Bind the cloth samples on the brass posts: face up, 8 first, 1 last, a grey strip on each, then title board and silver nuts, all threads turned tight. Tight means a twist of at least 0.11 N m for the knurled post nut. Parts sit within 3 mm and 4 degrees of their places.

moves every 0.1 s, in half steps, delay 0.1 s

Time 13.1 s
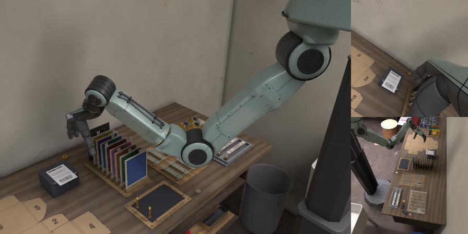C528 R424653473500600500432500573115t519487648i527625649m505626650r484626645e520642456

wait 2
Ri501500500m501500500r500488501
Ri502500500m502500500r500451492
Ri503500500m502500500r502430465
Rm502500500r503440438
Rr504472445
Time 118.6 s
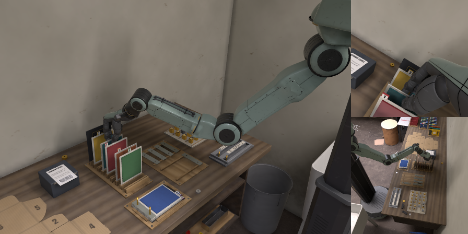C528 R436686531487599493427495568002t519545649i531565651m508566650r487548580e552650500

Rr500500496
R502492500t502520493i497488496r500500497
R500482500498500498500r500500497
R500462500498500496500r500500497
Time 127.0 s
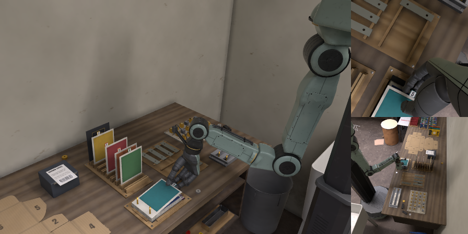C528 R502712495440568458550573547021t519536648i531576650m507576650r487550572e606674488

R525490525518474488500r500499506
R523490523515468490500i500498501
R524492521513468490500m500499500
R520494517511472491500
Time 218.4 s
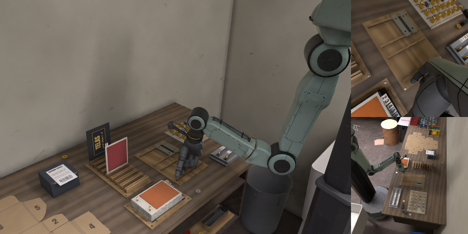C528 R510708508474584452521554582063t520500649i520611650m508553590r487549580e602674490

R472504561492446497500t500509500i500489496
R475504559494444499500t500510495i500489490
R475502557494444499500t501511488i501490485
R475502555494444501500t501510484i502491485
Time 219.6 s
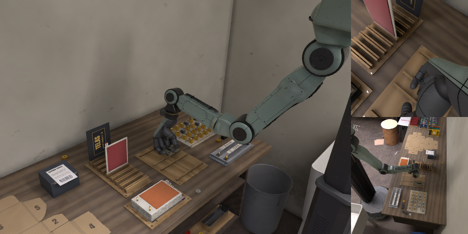C528 R497710543538578450427559535020t522527630i523581630m508553589r487549579e571659517

R483502540498448520500t501506497i501496499m501500500r500500499
R485502538497450522500t501513496i502488496m500500497r500500496
R485502537499450524500t500501500i500501500m499500500r500499500
R488502535499450526500i499505502m500500501r500500501
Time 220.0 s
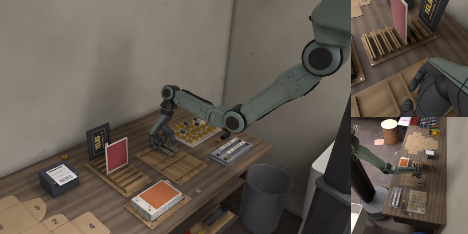C528 R494711553543583464412547501008t523536627i524574628m508552588r487549577e566652525

R490502535501450528500m500500502r500500502
R490502531502450531500
R490504529502452531500
R493504527504454533500
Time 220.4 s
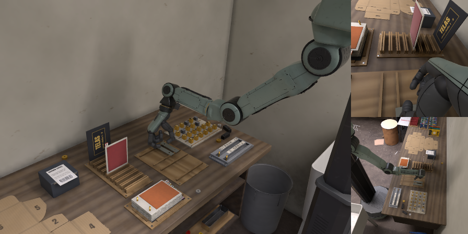C528 R491712561535592481410527466016t522531628i523581630m508552590r487548579e563647531

R495502524506456535500
R500502520508458535500
R500504516510458535500
R501508512509466529500
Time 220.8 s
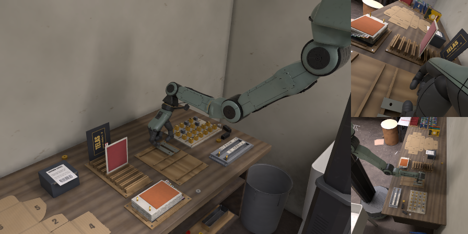C528 R489713566514599494422507438016t522531629i523581630m508552590r487548579e564646535

R501518506504480517500
R502526502503490508500
R500526502503492508500
R500520500
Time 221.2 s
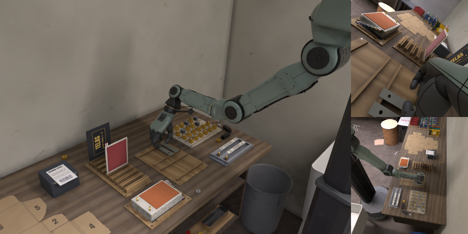C528 R489717568502600500431501428016t522531629i523581630m508552590r487548579e566647535

R500510500500498502500
R500502500
hold
hold
R500506500
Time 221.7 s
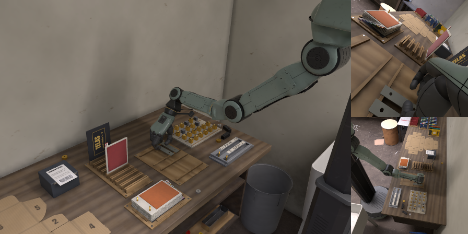C528 R489719568500600500432500426016t522531629i523581630m508552590r487548579e566647536

R502512500502498500500
R502518502
R502522502500498500500
R500520502500498500500
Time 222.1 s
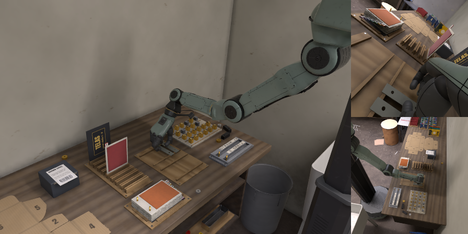C528 R489722568500600500433500426016t522531629i523581630m508552590r487548579e566646536

R500514500500498500500
R502508500
hold
R500504498
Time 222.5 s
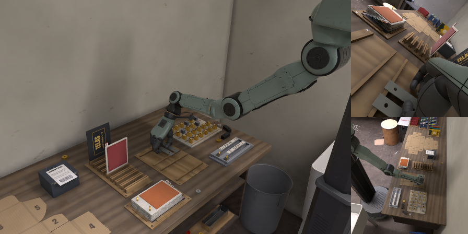C528 R489725569500600500434500425016t522531628i523581630m508552590r487548579e565645537

Rt500499501
Rt500501501i500498500
Rt500504501i500495500
hold
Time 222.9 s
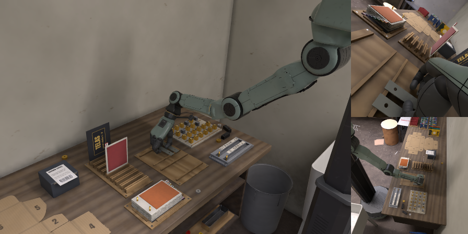C528 R489725569500600500434500425016t522532628i523581630m508552590r487548579e565645537

Rt500503501i500495500
Ri501495500
Rt501501501i501495500
Rt501502501i501495500
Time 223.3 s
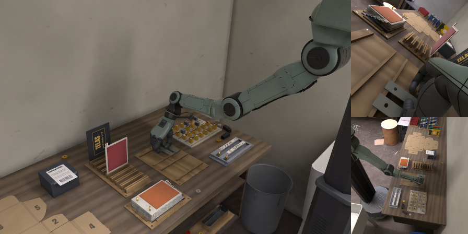C528 R489725569500600500434500425009t522536628i524576631m508552590r487548579e565645537

Rt500503501i500495500
Rt500503501i500495500
Ri500500499
Rt500499501
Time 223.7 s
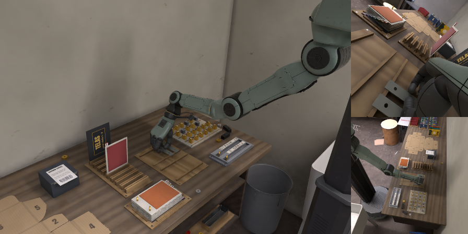C528 R489725569500600500434500425002t522539628i524569631m508552590r487548579e565645537

Rt500500499i500497498m500500499
Rt501502499i501494498m500500497r500500497
Rm500500496r500500496
R502502500m500500496
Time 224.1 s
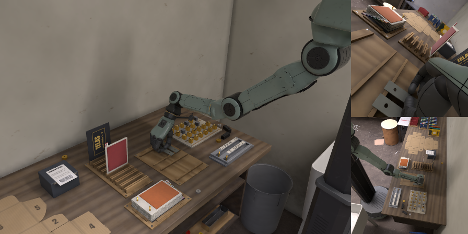C528 R489725568500600500434500425000t522541627i525567629m508552587r487548578e565645537

R502498502i500498500m500500496r500500497
R502492500t500501500i500498500m500500496r500500497
R501484494t500502500r500501497
R498480482t500503500i501498500m500500497r500501497
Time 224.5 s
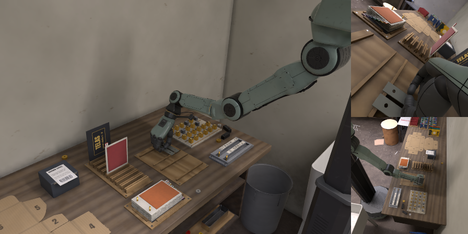C528 R489724569500600500434500425000t523542627i525564629m508552583r487548574e565645537

R495480455502500498500t499500502i499501502m500500508r500500507
R493482427502500496500t499503502i499500502
R494486431t499504501
R498494466t500505500i500499500
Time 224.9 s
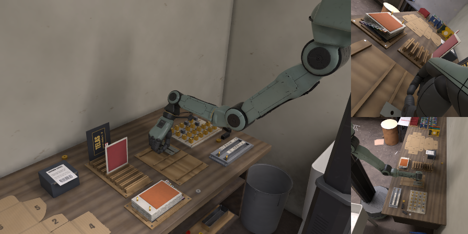C528 R488720557501600502434502425000t522545629i525564631m508552589r487548579e568652529

Rt500502500
Rt501502499i501497499m500500499r500500499
R500496502500500500500m500500497r500500497
R502484504m500499496r500500496
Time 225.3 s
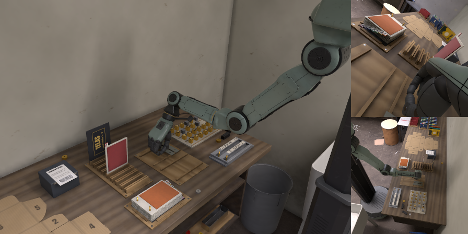C528 R488719555502600501434502425000t522547629i525563631m508552589r487549579e569654526

R506478515m500500496r500500496
R512484538498502502500t500502499m500500497r500500497
R515494556m500501497r500501497
R519498563
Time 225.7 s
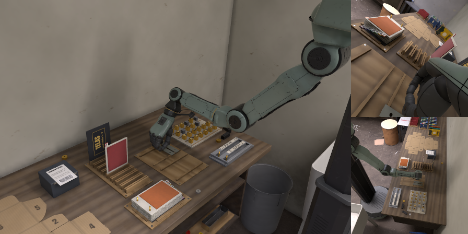C528 R489716559501600501433502425000t522547629i526563631m508552585r487549575e569653528

R517498558498502500500
R516498548m500500499
R512498538500502502500
R506498519
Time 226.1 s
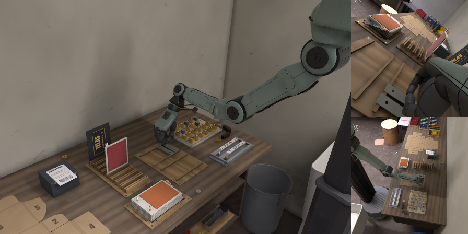C528 R493716572501600500433500426000t522547629i526563631m508553583r487550573e569648536

hold
Rt500501499
hold
R500500500
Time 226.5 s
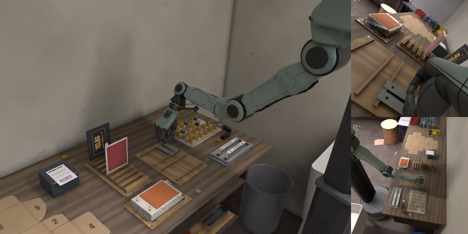C528 R494715574500600500432499427000t522547629i526562631m508553582r487550573e569647538

hold
Rt506502501i499504502m500499504
Rt534519499i497536514m499501527r500497515
Rt550537490i499580506m497540563r498512551
Rt547552475i507592488m497605552r493567568
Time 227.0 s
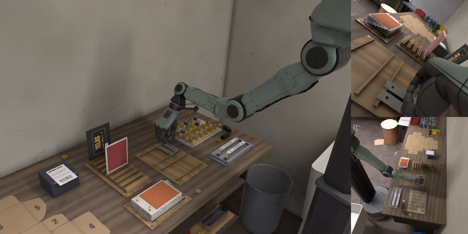C528 R494715574500600500432500427000t532550630i524571636m508551590r487548576e569647538

Rt521555464i509565478m499627510r491620532
Rt497545466i509528483m501591476r494605497
Rt494524480i505511490m501525485
Rt494507495i500497503m500498501r500514489
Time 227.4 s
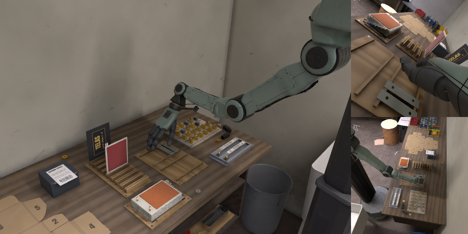C528 R494715574500600500432500427037t579613596i531664625m505675631r478654634e569647538

Rt498487509i491465524m499463520r500487509
Rt489469516i488424532m500406509r503427518
Rt475454513i492410521m502389469r507388485
Rt461447498i498431504m503418446r508405446
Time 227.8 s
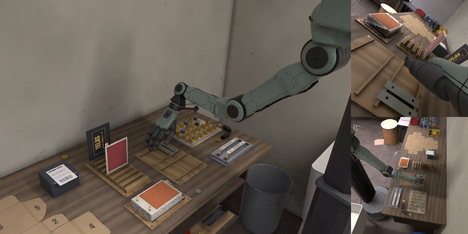C528 R494715574500600500432500427005t569609600i524632646m505633649r479642639e569647538

Rt469461494i502465497m503470454r505455443
Rt482479493i501488498m501494482
Rt492495495i501495499m500499493r500499492
Rt498497497i500498499m500500495r500500495
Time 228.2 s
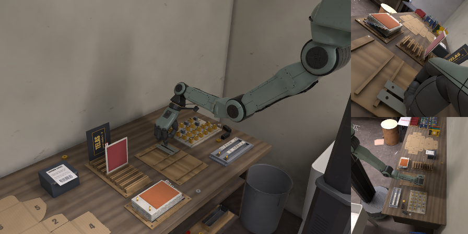C528 R494715574500600500432500427000t531556599i523565651m508553594r487548585e569647538

R500506500t498498499i500496499
R500512498t498498499i500495499
R500514498
R500512498
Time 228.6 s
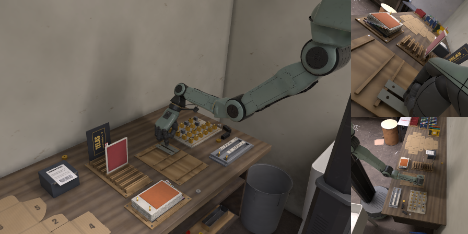C528 R494717574500600500432500427000t528553597i523559649m508553589r487548580e569647538

R500508500
hold
hold
R500506500
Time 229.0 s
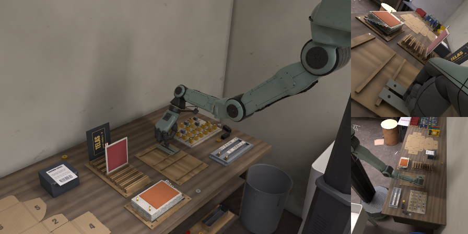C528 R494718574500600500432500427000t527553596i523557649m508553589r487548580e569647538

R500510498500500498500
R498510498
R497508496
R495506493
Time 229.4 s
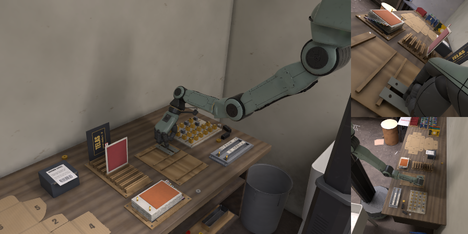C528 R494720573501600500432500427000t527553596i523557649m508553589r487548580e568646538

R491502489
R488500486
R488498484
R490486487
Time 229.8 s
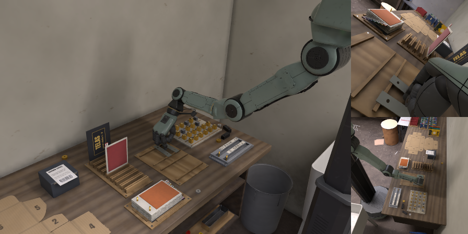C528 R492721571501600500432500427000t527553596i523557649m508553589r487548580e567646537

R493472491
R498464496
R502464500500498500500
R500478502
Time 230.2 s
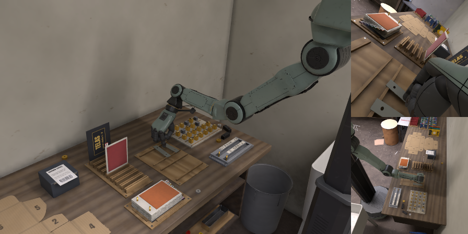C528 R490716569501600500432500427000t527553596i523557649m508553589r487548580e567648535

R500494500500500500500
R500500500
hold
Ri500501500
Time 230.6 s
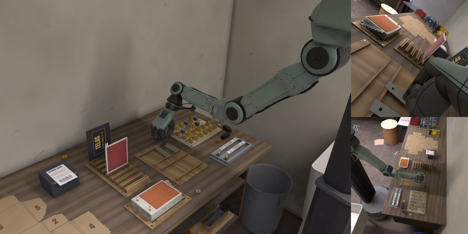C528 R490713569500600500433500426000t527553596i523557649m508553589r487548580e568648535

Rt500501507i499510503
Rt498491534i497529505
Rt494463551i496552503
Rt493440542i497551499
Rt495447519i499535497
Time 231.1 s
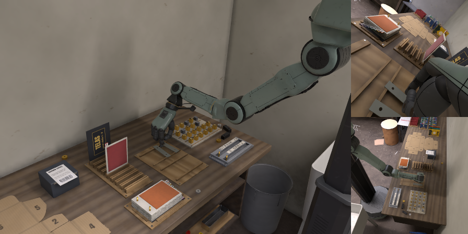C528 R490713570500600500433500426005t525544630i521583654m508553589r487548580e568648535

Rt498468500
Rt500487497i501511497
hold
Ri500506498
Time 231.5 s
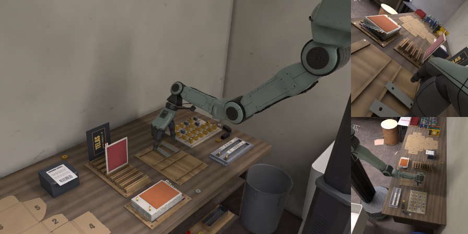C528 R490713570500600500433500426077t520490648i520619650m508553589r487548580e568648535

Rt499506501i499497501
R498500498500502500500t499510501i499492501
R495502495500506500500t500512501i500489501
R491504491500510500500t500511500i500489500
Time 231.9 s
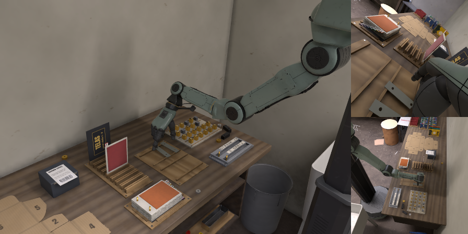C528 R490713569500600500432500427074t519493648i519620650m508553589r487548580e568648535

R489506489500512500500t500511500i500490500
R491514489500510500500t500510500i500490500
R495522493500506500500t500510496i500490496
R496526498500504500500t501511488i501489490
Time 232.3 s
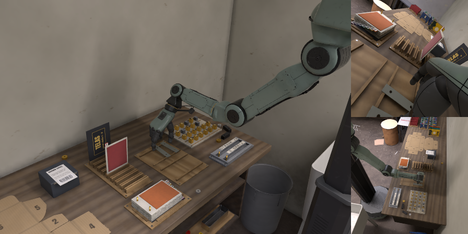C528 R488714568501600500427501432056t519506649i519608650m508553589r487548580e568650533

R496524498500504502500t502510484i502490485
R498514498t501506487i502491485
Rt501506490i502491490
Rt501508495i501491496
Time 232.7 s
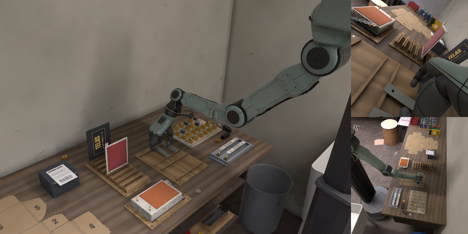C528 R488719567500600500425500434034t521520635i521592637m508553589r487548580e568650532

Rt501505497i501497499
Ri500497500
Ri500498500
Rt500501500
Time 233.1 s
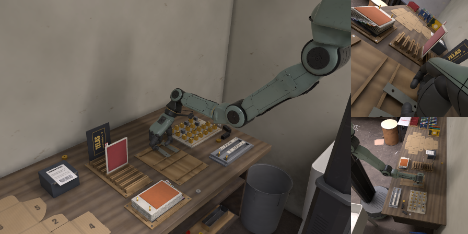C528 R487719567500600500425500434023t522527629i523584630m508553589r487548580e569650532

Rt500504500
Rt500505499i501495498m500500499r500500499
Rt500501500i500499500m500499500
Ri500499500
